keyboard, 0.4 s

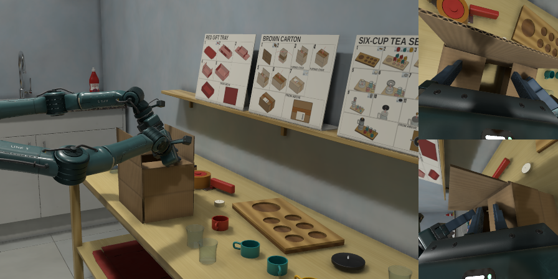R -110 403 1603, 27 44 86, 35 78 -51, 22. L -162 398 1715, 50 87 6, 45 -20 -87, 110. Base. Camera 616, 0 21 98, 100 -1 0

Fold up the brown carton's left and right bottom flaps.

R> d1 f6 s2 x9 L> d5 s11 i2 j1
